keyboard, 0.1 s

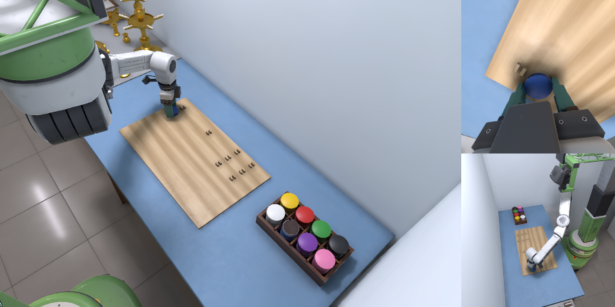R -221 912 961, 0 100 0, -7 0 -100, 55. Base. Camera 935, 2 78 63, 100 -3 0

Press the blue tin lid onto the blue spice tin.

> x11
